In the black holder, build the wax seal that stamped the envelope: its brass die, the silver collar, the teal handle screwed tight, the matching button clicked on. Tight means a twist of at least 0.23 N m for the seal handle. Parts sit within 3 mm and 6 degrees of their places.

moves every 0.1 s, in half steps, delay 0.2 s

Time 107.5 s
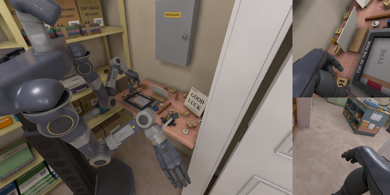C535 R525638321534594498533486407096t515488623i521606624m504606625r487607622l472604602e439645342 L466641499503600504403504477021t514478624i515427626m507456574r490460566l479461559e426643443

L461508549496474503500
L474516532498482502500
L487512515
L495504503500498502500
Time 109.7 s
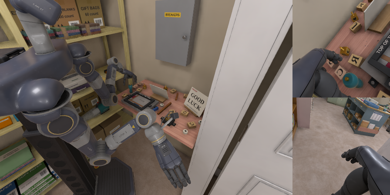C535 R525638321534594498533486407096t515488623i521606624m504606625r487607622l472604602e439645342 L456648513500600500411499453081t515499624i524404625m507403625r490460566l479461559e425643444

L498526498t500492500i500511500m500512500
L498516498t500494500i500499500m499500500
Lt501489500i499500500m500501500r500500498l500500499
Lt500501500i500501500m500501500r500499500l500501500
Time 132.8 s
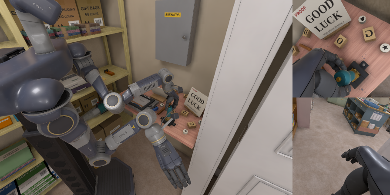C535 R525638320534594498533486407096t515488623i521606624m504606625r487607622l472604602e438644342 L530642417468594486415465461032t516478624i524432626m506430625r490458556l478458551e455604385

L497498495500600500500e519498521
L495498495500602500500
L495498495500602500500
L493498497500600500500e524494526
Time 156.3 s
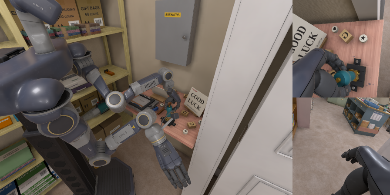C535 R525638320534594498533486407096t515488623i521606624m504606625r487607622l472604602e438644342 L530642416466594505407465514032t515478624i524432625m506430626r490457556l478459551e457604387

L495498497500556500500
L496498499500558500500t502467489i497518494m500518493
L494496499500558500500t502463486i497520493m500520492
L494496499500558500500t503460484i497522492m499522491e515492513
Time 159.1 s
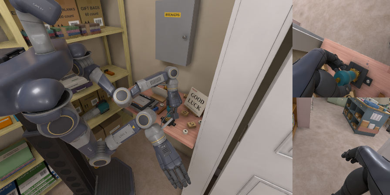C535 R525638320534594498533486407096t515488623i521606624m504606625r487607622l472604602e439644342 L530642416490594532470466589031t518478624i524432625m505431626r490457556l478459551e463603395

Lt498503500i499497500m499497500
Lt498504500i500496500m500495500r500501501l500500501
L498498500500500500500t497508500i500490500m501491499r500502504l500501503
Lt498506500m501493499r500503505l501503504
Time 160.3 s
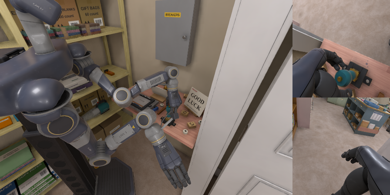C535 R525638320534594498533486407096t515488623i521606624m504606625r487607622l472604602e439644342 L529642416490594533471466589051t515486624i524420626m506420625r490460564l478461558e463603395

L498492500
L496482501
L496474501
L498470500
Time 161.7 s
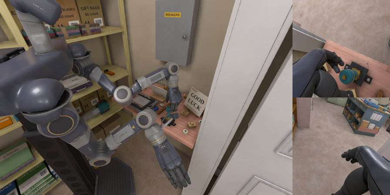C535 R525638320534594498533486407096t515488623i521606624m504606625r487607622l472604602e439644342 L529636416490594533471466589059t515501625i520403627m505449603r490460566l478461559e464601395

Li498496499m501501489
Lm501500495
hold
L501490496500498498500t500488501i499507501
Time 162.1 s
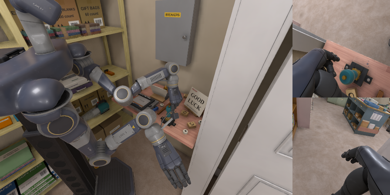C535 R525638320534594498533486407096t515488623i521606624m504606625r487607622l472604602e439644342 L529636416490594533471466589071t515512623i516394624m506456577r490460566l478461559e464601395

L507472486498494492500t500483501i500512501
L515470472497490486500t500485501i500512501
L521484461496486480500t500488500i500508499e484496473
L525504454493482475500t500488500i500509499e473506467
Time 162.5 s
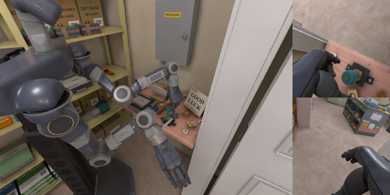C535 R525638320534594498533486407096t515488623i521606624m504606625r487607622l472604602e439644342 L531633414493595532467468589052t515498624i515406626m506456575r490460566l478461559e464600393

L529516451492480473500t500493500i500510500
L529522451495482475500t500495500i500506500
L529524451495482475500t500497500i500505500
L529530453494480473500i500504500m500500499
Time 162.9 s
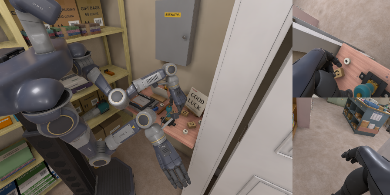C535 R525638320534594498533486407096t515488623i521606624m504606625r487607622l472604602e438644342 L538634403506596527451479585035t515487624i515418626m506456575r490460566l478461559e457603387

L529540453494480473500t501484498i501517498m500500497r500500498l501499499
L528554457495484476500t500495500i500506500m500500499r499500500l501500500e461536490
L524572469496488480500t500503500i500497500m500500501r500500501l500500501e469534498
L517574482497492486500i499492501r500500501
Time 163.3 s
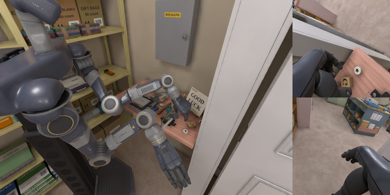C535 R525638320534594498533486407096t515488623i521606624m504606625r487607622l472604602e439644342 L546644392522594525435494576017t516476624i516430625m506456573r490460565l479461559e448610383

L509562494498496492500
L502542498
L498518500
L496502503500500498500
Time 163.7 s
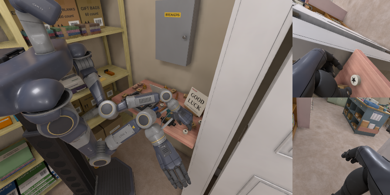C535 R525638320534594498533486407096t515488623i521606624m504606625r487607622l472604602e439644342 L549657389526593525432499573029t515484624i515422626m506456574r490460566l478461560e445616385

hold
L498498500
L500506502
L505518505
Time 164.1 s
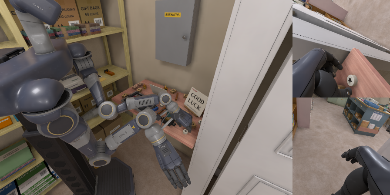C535 R525638320534594498533486407096t515488623i521606624m504606625r487607622l472604602e439644342 L549658389527593525432500573030t515484624i515422626m506456574r490460566l478461560e444616385

L508528509
L508528509
L506526509
L504522509
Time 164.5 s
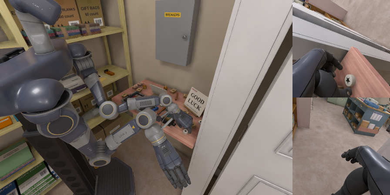C535 R525638320534594498533486407096t515488623i521606624m504606625r487607622l472604602e439644342 L551663390527593525432500573030t515484624i515422626m506456574r490460566l478461560e446617387

L501516506
L500508502
hold
hold
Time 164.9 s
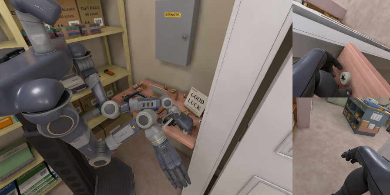C535 R525638320534594498533486407096t515488623i521606624m504606625r487607622l472604602e439644342 L552667391527593525432500573030t515484624i515422626m506456574r490460566l478461560e447618389

hold
Lt500495500i500506500
L496496503
Lt500495500i500506500
Lt500496500i500506500
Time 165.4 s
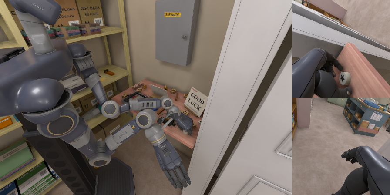C535 R525638320534594498533486407096t515488623i521606624m504606625r487607622l472604602e439644342 L552667391527593525432500573023t515480624i515427626m506456574r490460566l478461560e447618389

Lt500496500i500506500
Li500506500
Lt499496500i500507500
Lt500496500i501507500
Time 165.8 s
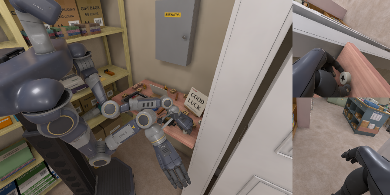C535 R525638320534594498533486407096t515488623i521606624m504606625r487607622l472604602e439644342 L552667391527593525432500573017t515477624i515433626m506456574r490460566l478461560e446618389

Lt500496499i501505498
Lt501489497i502511496m500500497r500500497l501500498
Lt502483495i502516494
Lt502482496m500500497r500500497l501499497
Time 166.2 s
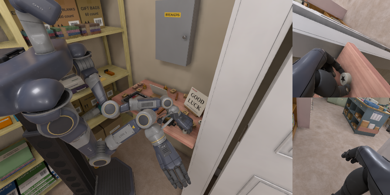C535 R525638320534594498533486407096t515488623i521606624m504606625r487607622l472604602e439644342 L552667391527593525432500573015t515476624i516436625m507456573r490460565l479461559e446618389

Lt502482496i503516495m500500497r500500497
Lm500500497r500500497l501500498
Lm500500497r500500497l500500498
Lm500500497r500500497l500500498
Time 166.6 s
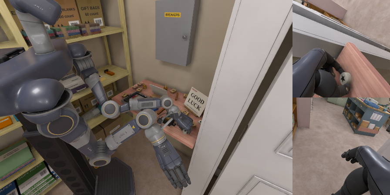C535 R525638320534594498533486407096t515488623i521606624m504606625r487607622l472604602e439644342 L552667391527593525432500573014t515475624i516436625m507456570r490460561l479460556e446618389

hold
L498484500m500500497r500499497l500499498e505490493
L498460500e505482487
L498430500m500500497l500499498
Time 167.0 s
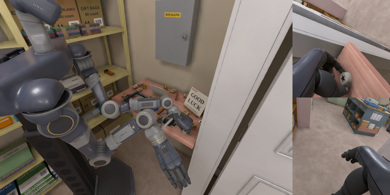C535 R525638320534594498533486407096t515488623i521606624m504606625r487607622l472604602e439644342 L552666391527593525432500573014t515475624i517436625m507456566r490459559l479460554e447617388

L496408501
L493396506500502500500m500499498r499499499l500499498
L487396515500506502500e520462486
L472408530500516502500e518468490
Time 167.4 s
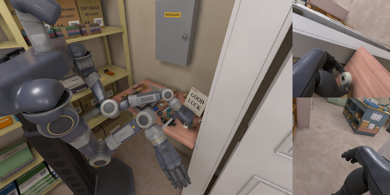C535 R525638320534594498533486407096t515488623i521606624m504606625r487607622l472604602e439644342 L551648392528593525433500574014t515475624i517436625m507456563r490459557l478459551e448612385

L454430546500528500500t503483495r500499499e516482501
L445452558500534500500
L440470565500536500500
L438484566500538502500
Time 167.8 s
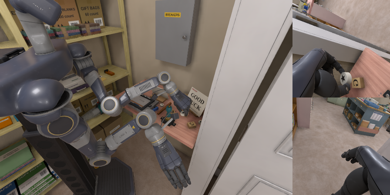C535 R525638320534594498533486407096t515488623i521606624m504606625r487607622l472604602e439644342 L543632400532593520447500585014t516475624i517436625m507455563r490457556l478458550e451608384

L440490565498538502500
L448498556498532502500e523502530
L460510543500524502500e515506523
L475514526500516502500e508508517
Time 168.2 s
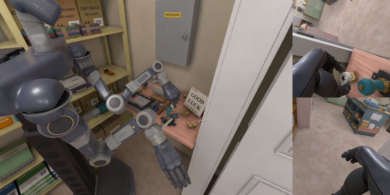C535 R525638320534594498533486407096t515488623i521606624m504606625r487607622l472604602e439644342 L530629414535593510473500596014t516475624i517436625m507455563r490457556l478458550e456610390

L488510513
L496502503
hold
hold
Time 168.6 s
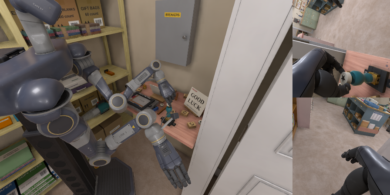C535 R525638320534594498533486407096t515488623i521606624m504606625r487607622l472604602e439644342 L528631416535593508478500597014t516475624i517436625m507455563r490457556l478458550e457611393

L498500500500500498500
L500506498502500498500
L502510498502500498500
L500510498
L498510500500500498500
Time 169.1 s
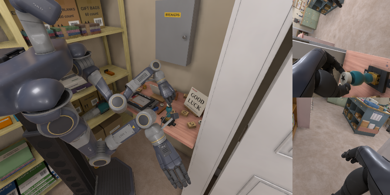C535 R525638320534594498533486407096t515488623i521606624m504606625r487607622l472604602e438644342 L529632416536593509478500597014t516475624i517436625m507455563r490457556l478458550e456612392

L498510500
L498508500
hold
Lt503483496i501517495
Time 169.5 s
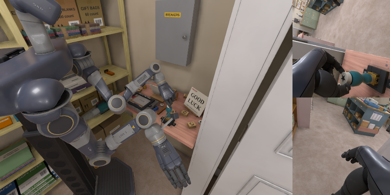C535 R525638320534594498533486407096t515488623i521606624m504606625r487607622l472604602e439644342 L529634416537593509478500597014t516475624i517436625m507455563r490457556l478458550e455613393

hold
hold
L498502502t501490498i501509497
Lt500499500i501501500
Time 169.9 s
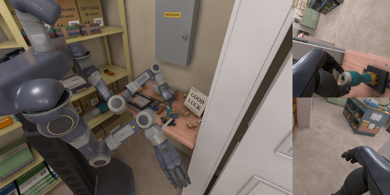C535 R525638320534594498533486407096t515488623i521606624m504606625r487607622l472604602e439644342 L529634416537592509478500597014t517475624i515436626m507455562r490457556l478458550e455613393

Lt500501500i501499500
L498502500t500503500i501498500
Lt500504500i500497500
Lt500505500i500492500m500501502r500501502l500501501
Lt499503500i500493500m500501506r500501504l500501503
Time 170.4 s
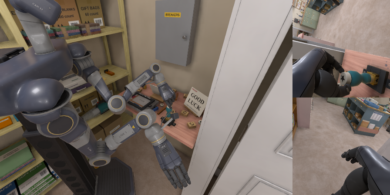C535 R525638320534594498533486407096t515488623i521606624m504606625r487607622l472604602e439644342 L529635416537593509478500597019t517478624i516433626m507455563r490457556l478458550e455613393

L498494500t499500500i500496500m500500507r500502507l501502506
L496482501m500500506r500501506l500501504
L497474505i499500500m499500506l500500502
L495478515t499499500r500500502l500500502
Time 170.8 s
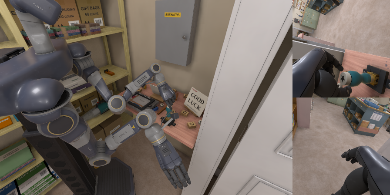C535 R525638320534594498533486407096t515488623i521606624m504606625r487607622l472604602e439644342 L529633416537592509478500598024t516480624i516427626m507456570r490460563l478460556e455613393

L491488526m500500503r500500502
L488498533r500500502
L488502531r500500502l501500502e510498510
hold
